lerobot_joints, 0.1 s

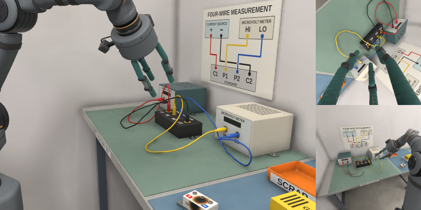R joints -45 112 18 71 12 92 -70, 504 -210 199, 66 2 -75, 36 87 34, 59. Torso joints 553. Base. Camera -175 -633 333, 82 51 -24, 53 -85 0
{"j1.pos": -45.2, "j2.pos": 112.3, "j3.pos": 18.1, "j4.pos": 70.8, "j5.pos": 11.9, "j6.pos": 92.0, "j7.pos": -69.8, "grip.pos": 46, "t1.pos": 553.2, "forward.pos": 0.0, "left.pos": 0.0, "turn_left.pos": 0.0}

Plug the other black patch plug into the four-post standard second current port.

{"done": true}
